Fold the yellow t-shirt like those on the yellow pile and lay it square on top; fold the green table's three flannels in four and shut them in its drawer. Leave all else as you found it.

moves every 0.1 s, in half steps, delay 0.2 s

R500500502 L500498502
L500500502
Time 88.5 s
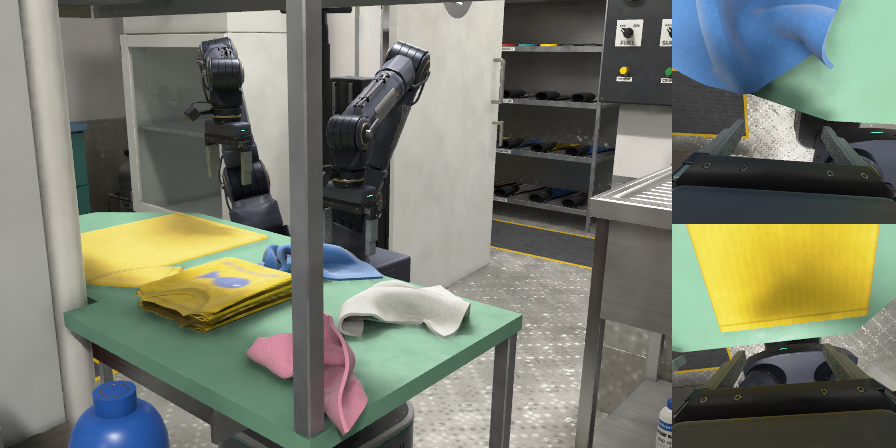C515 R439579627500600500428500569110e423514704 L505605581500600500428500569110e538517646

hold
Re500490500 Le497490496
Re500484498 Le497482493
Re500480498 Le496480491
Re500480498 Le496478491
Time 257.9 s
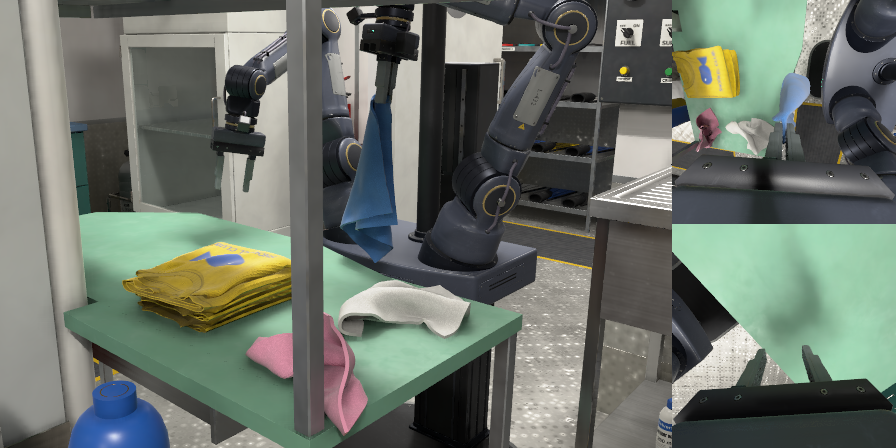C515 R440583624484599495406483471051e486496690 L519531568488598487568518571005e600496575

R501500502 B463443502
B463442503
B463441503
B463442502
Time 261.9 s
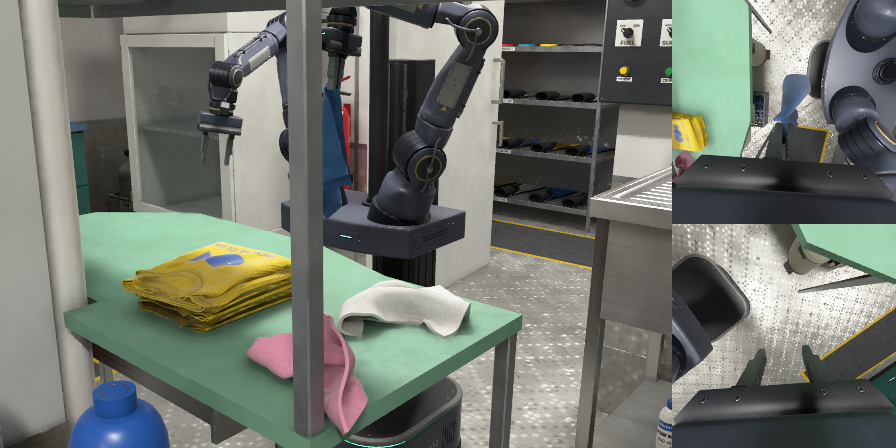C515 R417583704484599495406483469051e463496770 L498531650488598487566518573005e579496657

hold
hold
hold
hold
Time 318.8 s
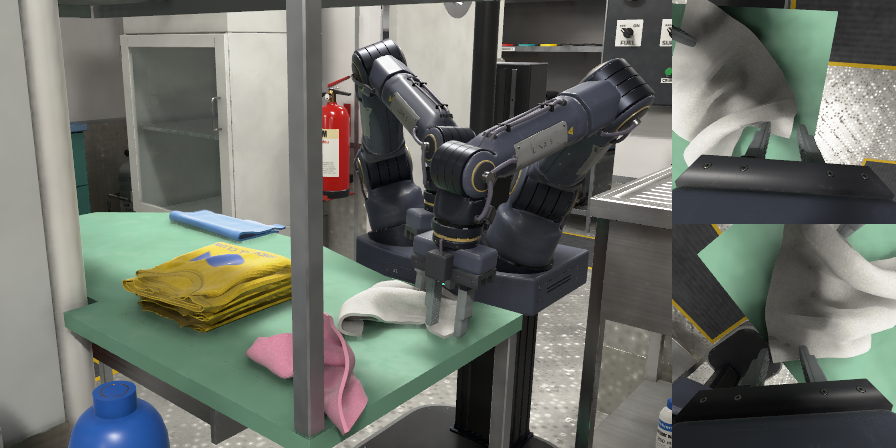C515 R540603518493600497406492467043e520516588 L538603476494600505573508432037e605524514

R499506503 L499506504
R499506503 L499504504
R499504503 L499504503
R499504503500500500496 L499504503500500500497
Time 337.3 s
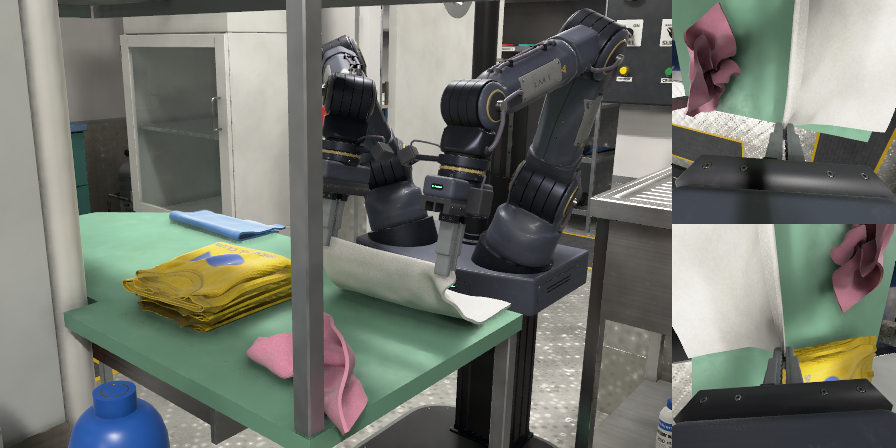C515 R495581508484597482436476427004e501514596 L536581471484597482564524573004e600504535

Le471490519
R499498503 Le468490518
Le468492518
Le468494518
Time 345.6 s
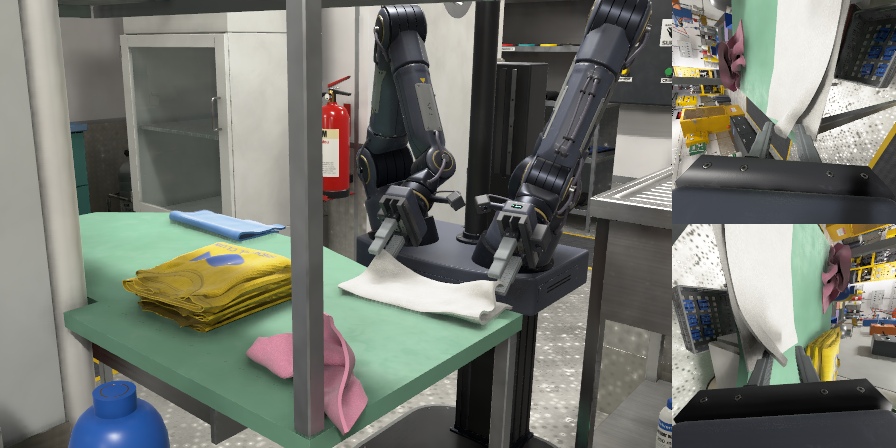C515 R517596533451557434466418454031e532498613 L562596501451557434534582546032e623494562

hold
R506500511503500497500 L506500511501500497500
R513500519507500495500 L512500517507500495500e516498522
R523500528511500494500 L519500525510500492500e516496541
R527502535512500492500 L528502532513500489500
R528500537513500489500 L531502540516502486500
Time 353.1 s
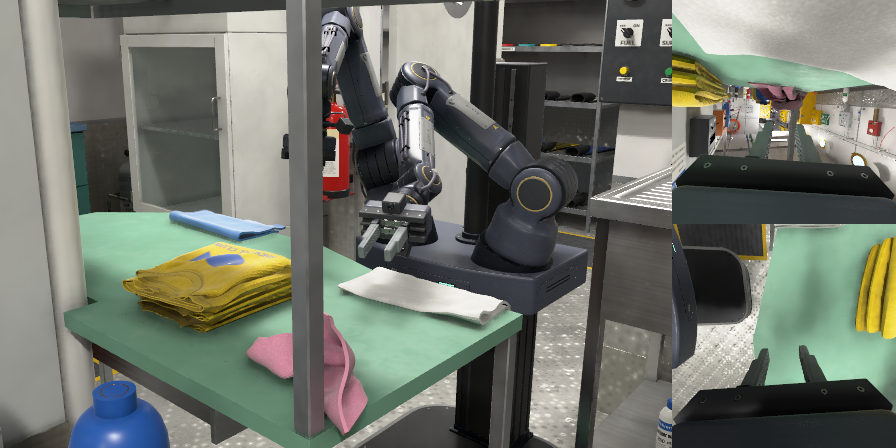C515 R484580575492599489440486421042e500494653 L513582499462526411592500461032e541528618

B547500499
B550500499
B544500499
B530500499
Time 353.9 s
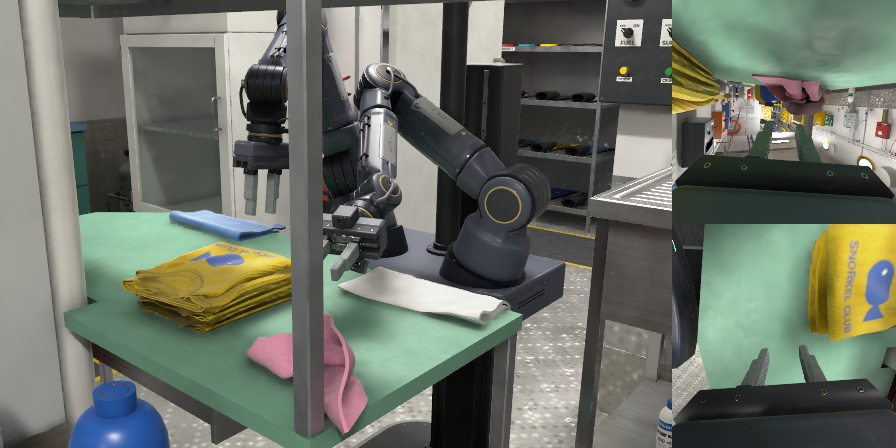C515 R464580554492599489439487422042e482494633 L494583478462526411592500460032e523528598

hold
R502498499 L500502494
L499506490
L496510482
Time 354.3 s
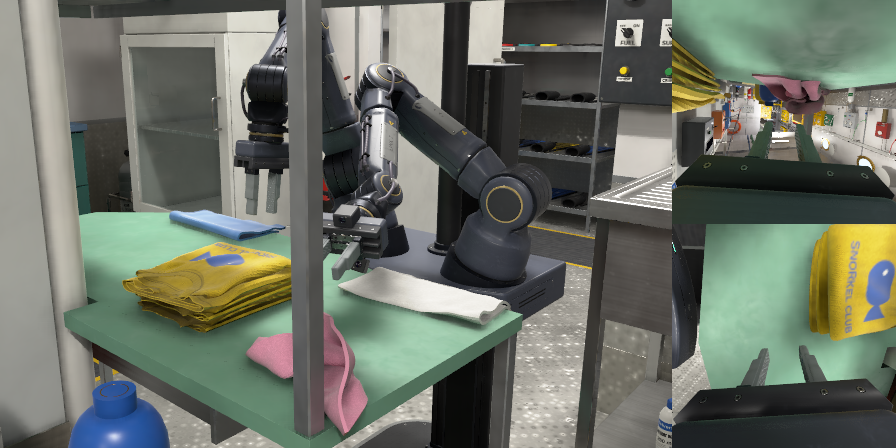C515 R465580555492599489439486422042e482494633 L494583478462526411592500461032e522528597

L495514474
L494516472
L494516470
L492516471e482502462
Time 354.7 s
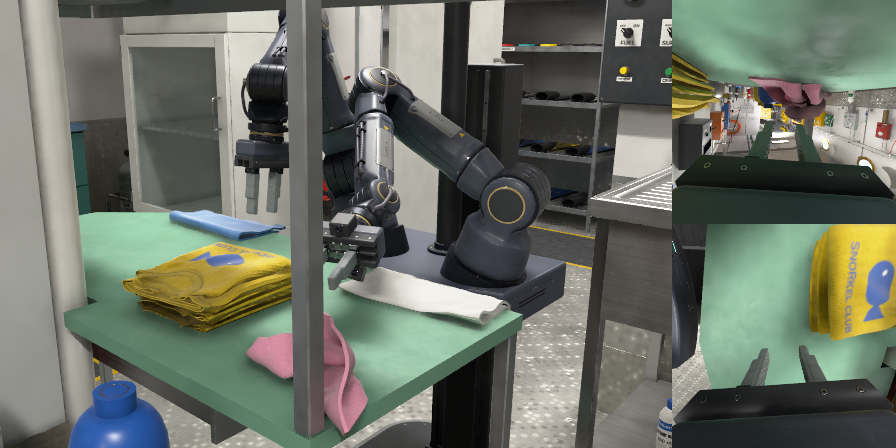C515 R465580555492599489439486422042e482494633 L492586474462526411592500461032e519529593

L493516469e484496457
L490510467e487498458
L491508469e487502464
L491504469e489504468
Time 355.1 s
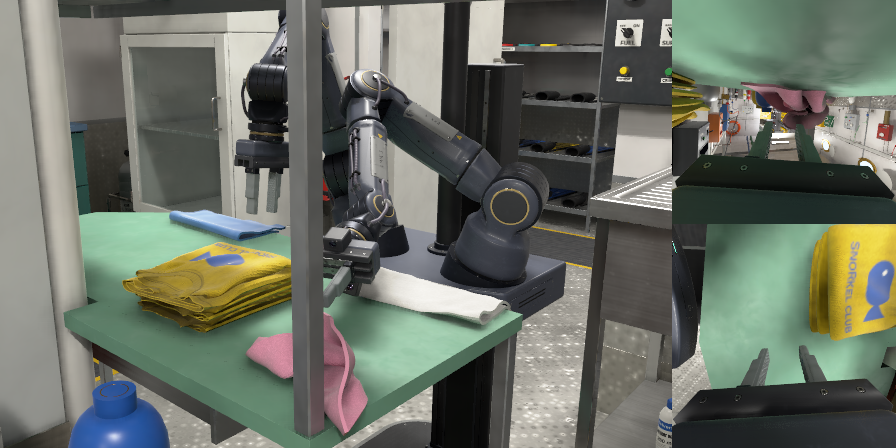C515 R465580555492599489439486422042e482494633 L490590466462526411592500461032e514531583

L492502471e489504470
L494502477e492502477
L496502484e496502482
Le497502492
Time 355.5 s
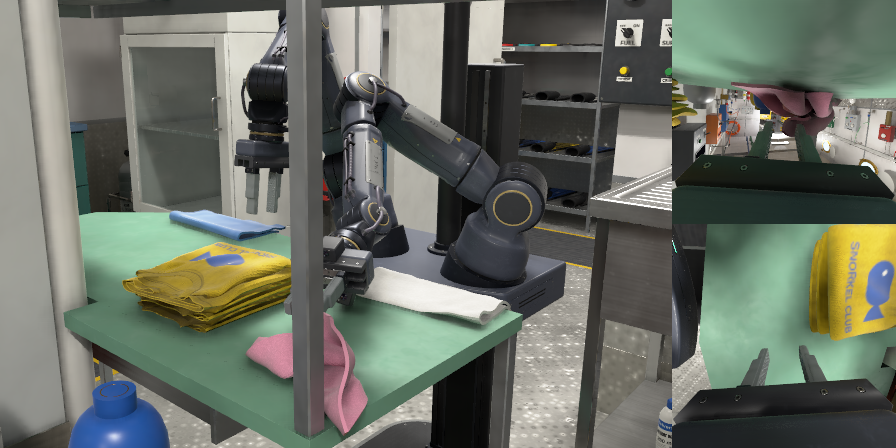C515 R465580555492599489439486422042e482493633 L487591460462526411592500461032e512531577

L502498499
hold
hold
L501500497500498500492
L501500497500498500484
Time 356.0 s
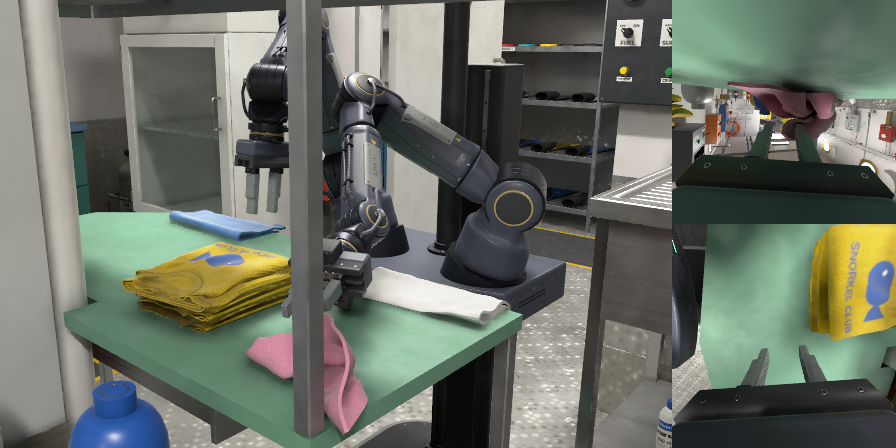C515 R465580555492599489439486422042e482494633 L487591459462526411592500460032e511532576

hold
L502498499
hold
L502498499500500500492
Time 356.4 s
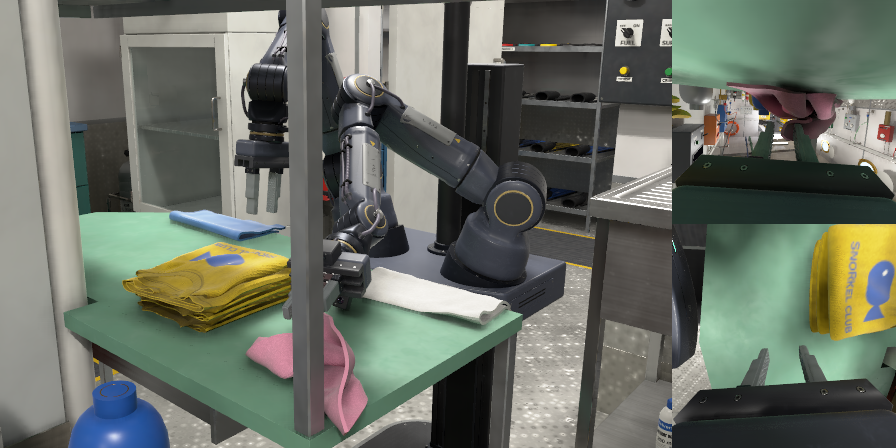C515 R465580555492599489439486422042e482494633 L487591458463526411592500461019e511532576

hold
L503498501500500500503
hold
L501498502500500500495
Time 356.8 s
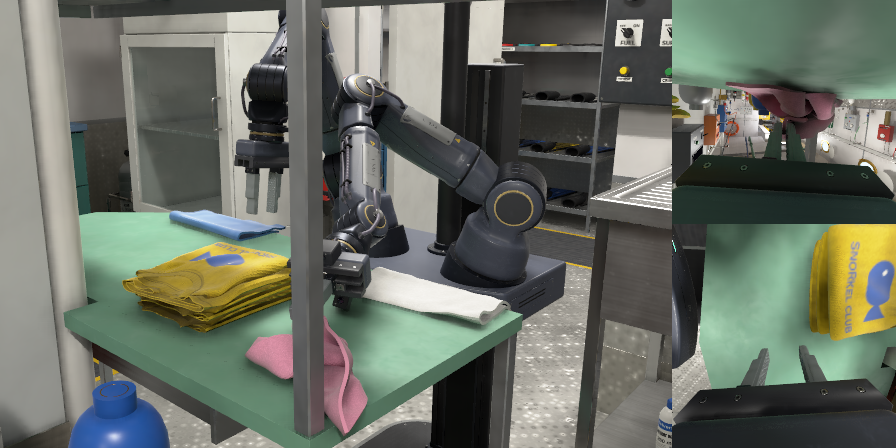C515 R465580555492599489439486422042e482494633 L487591458463526411592500461006e511532576

hold
hold
hold
hold
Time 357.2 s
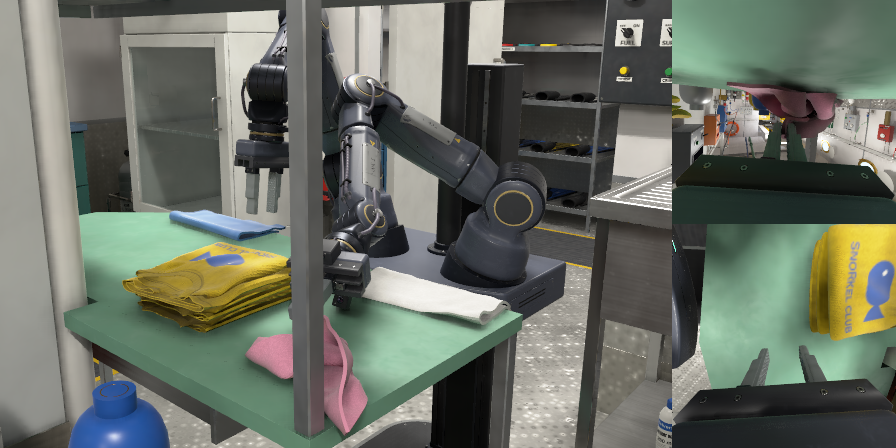C515 R465580555492599489439486422042e482494633 L487591458463527411592500461008e511532576

hold
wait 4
L504498501503502503500
L506496500506502506500
L509494501511500507500
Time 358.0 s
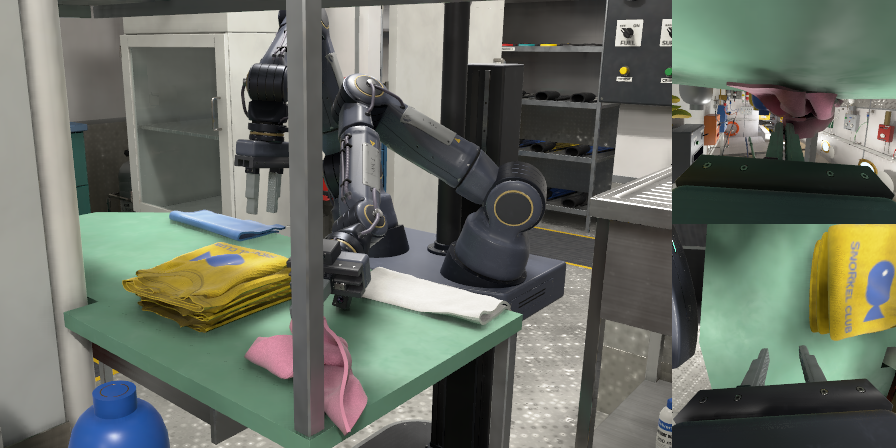C515 R465580555492599489439486422042e482494633 L487591458462527412592501461003e512531575

L511492500513500508500
L511490502517502511500e543436459
L513490502520502514500e553430451
L515490501524502515500e563428445
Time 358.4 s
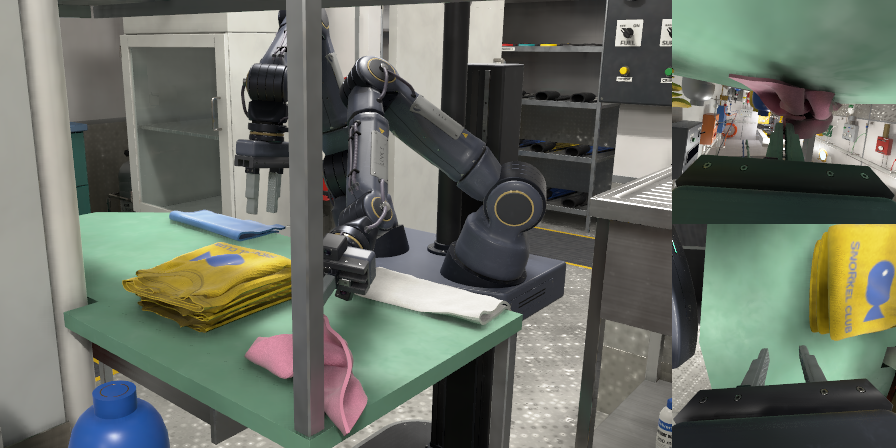C515 R465580555492599489439486422042e482493633 L488590459460533415591510461003e518521569

L515488501526502514500e573432442
L515486501528502518500e586434437
L516486503528500518500e590442438
L518486502529496515500
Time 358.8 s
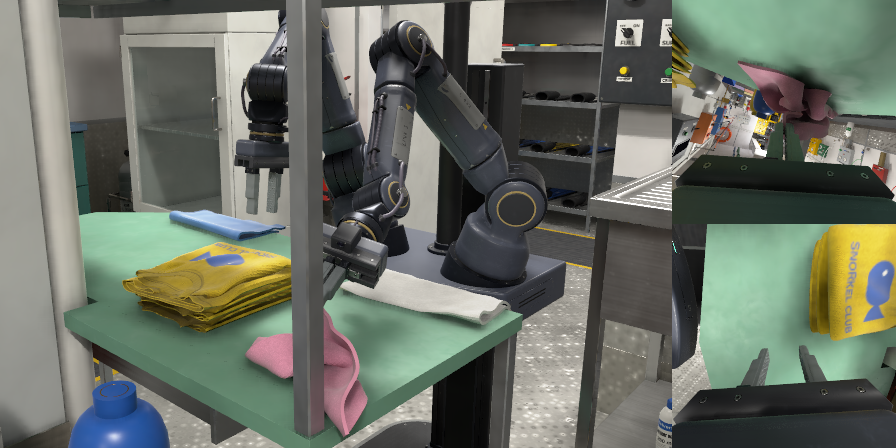C515 R465580555492599489439486422042e482494633 L491587459454544423589528463003e533506557

L515488501528492513500
R501500502 L517492500527486511500
L517494500527482510500
L516496498526480508500
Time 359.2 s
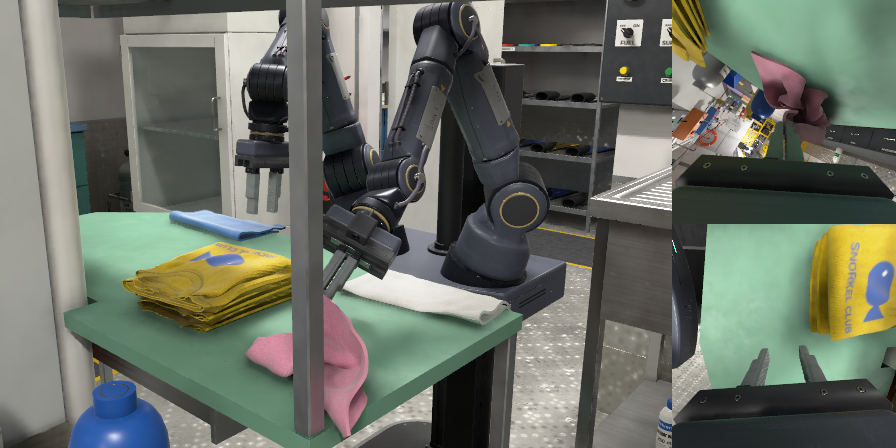C515 R465580555492599489439486422042e482494633 L495585459454555430587544477003e548498548

L516496498526480508500
L516496498526480508500
L516494498526480508500
L517494500526478508500
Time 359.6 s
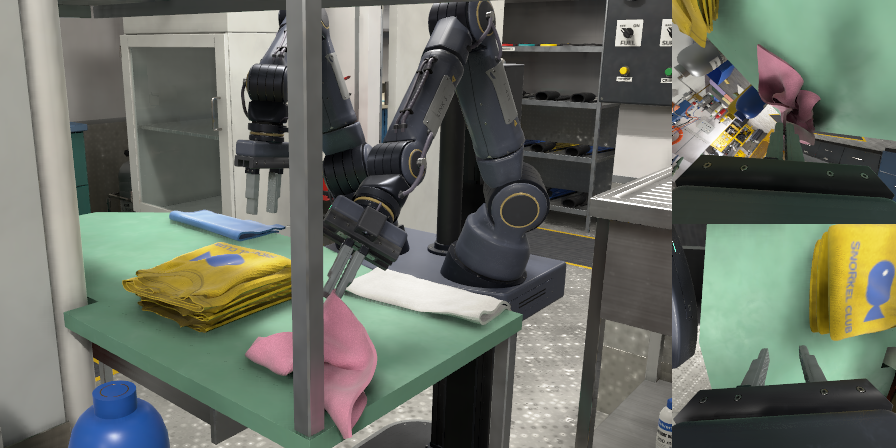C515 R465580555492599489439486422042e482494633 L498585458460564435586551496003e552496547

L517494500526478508500
L517494500526478508500
L517496500525480506500e495502498
L517496500527480505500e485506501
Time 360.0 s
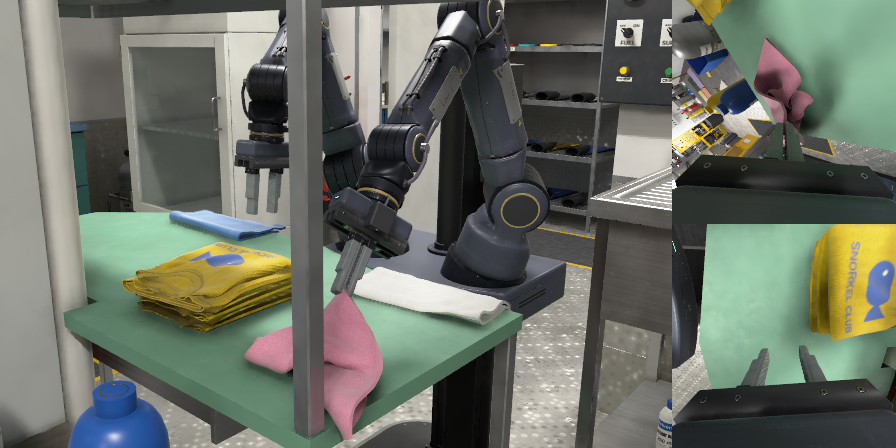C515 R465580555492599489439486422042e482494633 L501584458466574443582554520003e556495546

L513494502526480508500e482506502
L513494502524480508500e477508502
L513494502524482506500e471510502
L513496500521484505500e467514503
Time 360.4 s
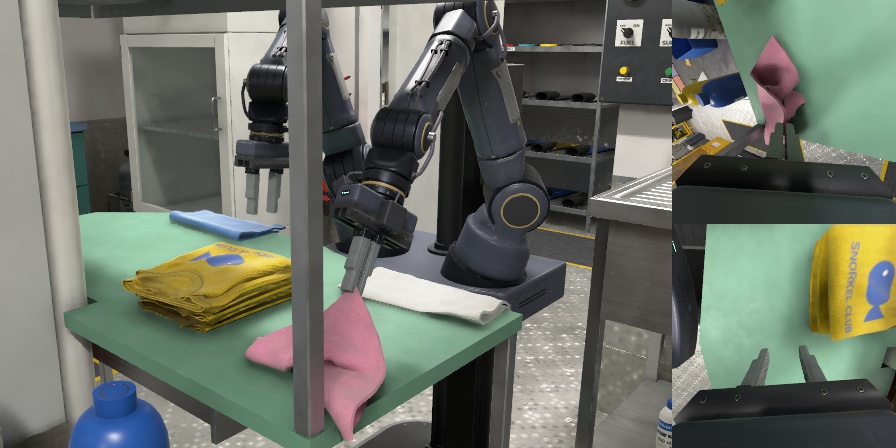C515 R465580555492599489439486422042e482494633 L504583458470584455573551545003e553496546

L511496500518486504500e467514503
L511496500517486505500e463516505
L509496501514488503500e462518505
L507498502510492503500e466518506
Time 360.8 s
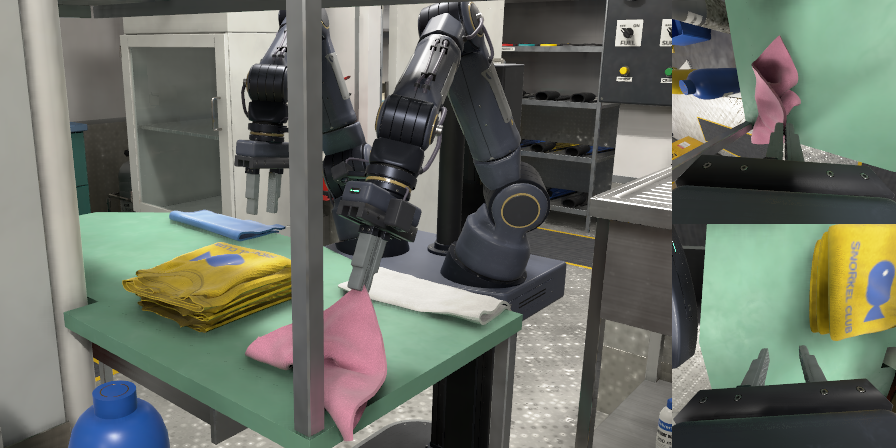C515 R465580555492599489439486422042e482493633 L507582457471589464565545561003e545499547

L505498502508494504500e468518505
hold
hold
hold
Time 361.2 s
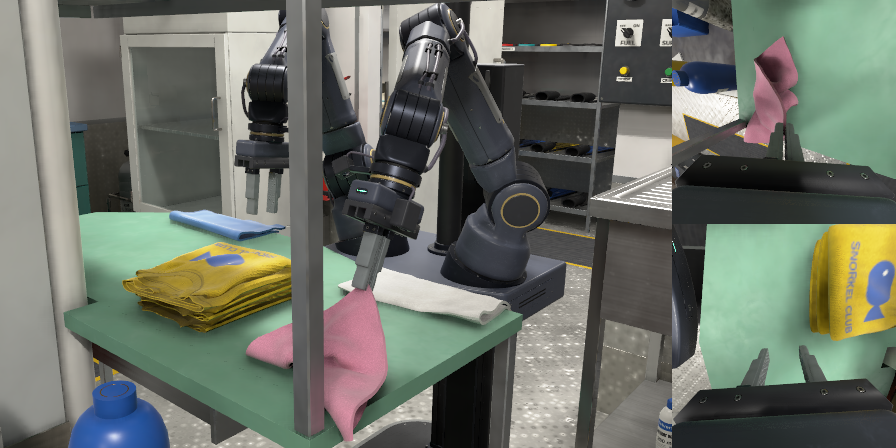C515 R465580555492599489439486422042e482494633 L507582458471590468562543566003e540502548

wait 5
R505498485
R511498466498500501500
R515498448497502503500 L502498499
R519496434497502503500
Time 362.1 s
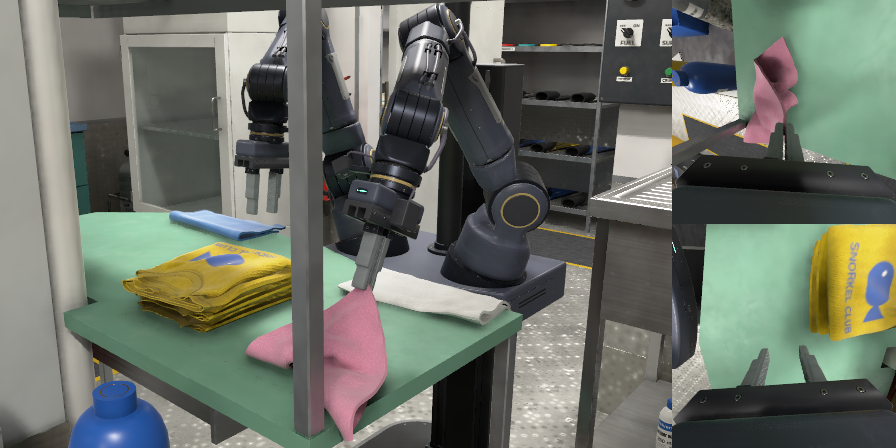C515 R465580554492599489439486422042e482494632 L507582458471590468562543566003e540502548

R523496417495502504500
R526496408495504504500
R525496404495504504500
R525498404495504504500
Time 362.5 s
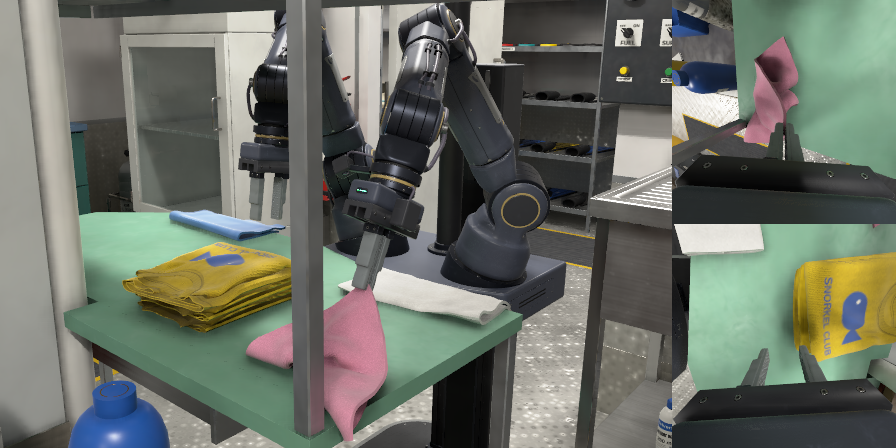C515 R469580539490599487439483423042e481494620 L507582457471590468562543566003e540502548

R521498403495504504500
R516500403496504501500
R513500400498504501500
R510502403500504500500
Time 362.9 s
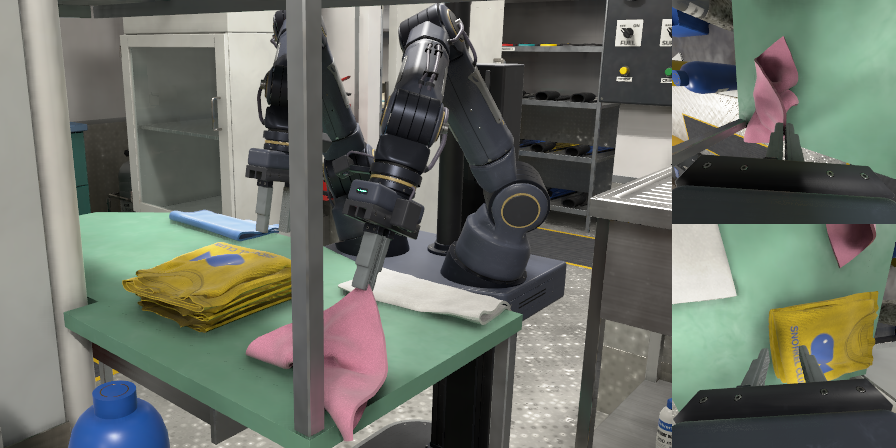C515 R474579514486598484436479426042e482500596 L507582457471590468562543566003e540502548

R509506406500504500500
R506510409499504498500
R498516418503502497500
R491520433504500494500
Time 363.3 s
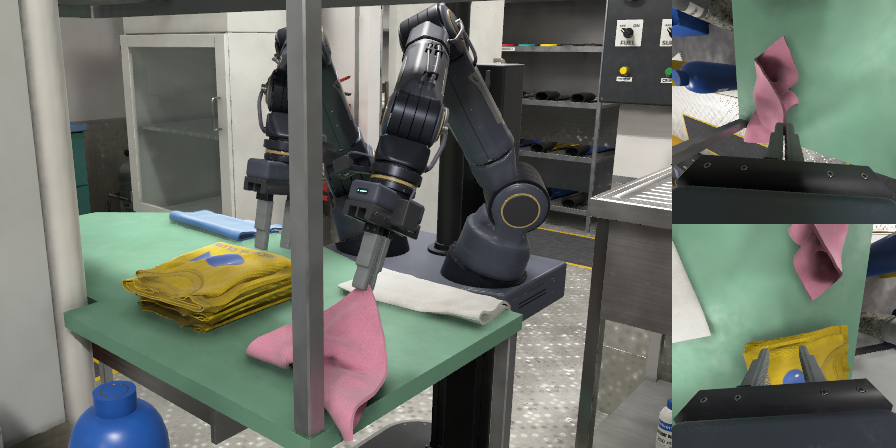C515 R476580492486598486434480428042e485512576 L507582457471590468562543566003e540502549

R490520448504500494500
R492514467503500497500
R498506482
R499500496
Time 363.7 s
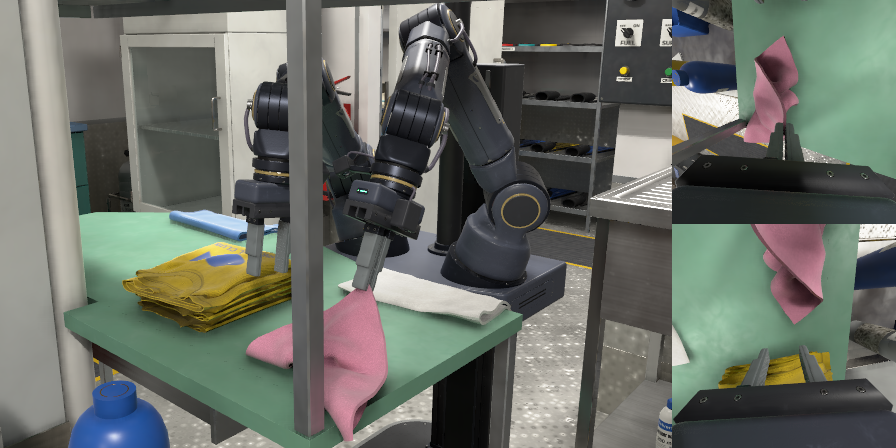C515 R474585479490599490433486427042e486527562 L507582457471590468562543566003e540502549

hold
hold
hold
hold
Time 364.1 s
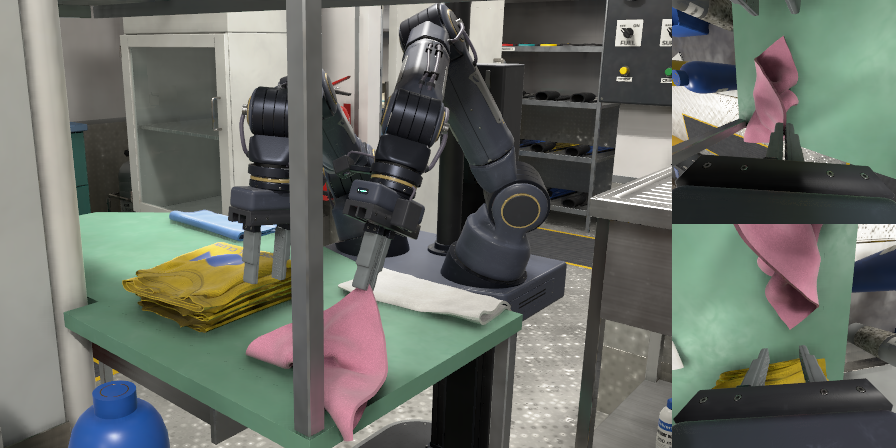C515 R474585477490599490433486427042e486528561 L508582457471590468562543566003e540502549

hold
R499498504
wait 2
R499498503
hold
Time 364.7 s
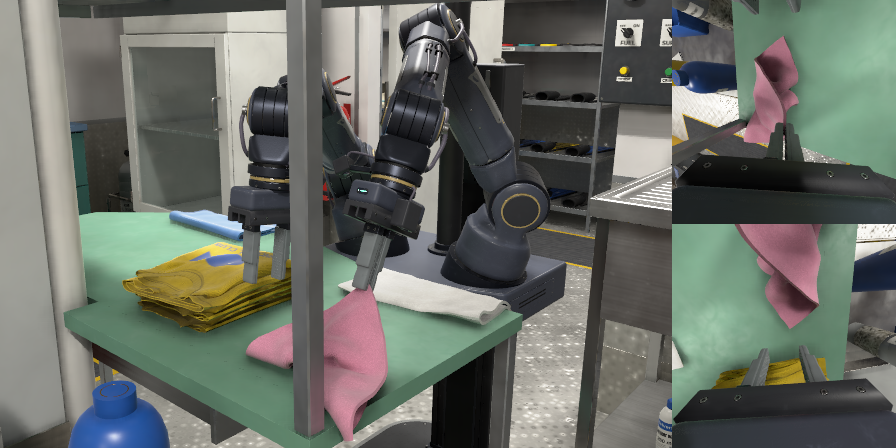C515 R473585477490599490433486427042e486527562 L507582457471590468562543566003e540502549

R501500502499502498500
R500500500499508498500
R500502500499512498500
R501502497499516496500
R503504497498520494500
R502506495497524492500
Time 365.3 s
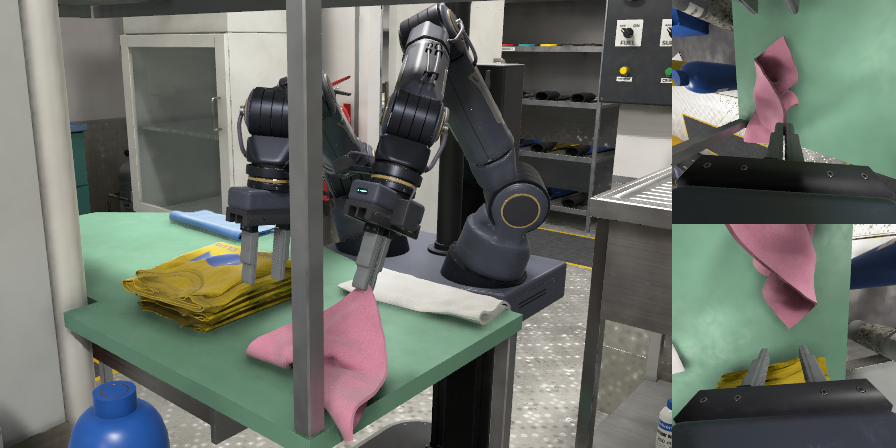C515 R473586477491599490428487432042e486528561 L507582457471590468562543566003e540502549

R502506493497528492500
R500506494497530492500
R502506493497530492500
R502506493495530493500
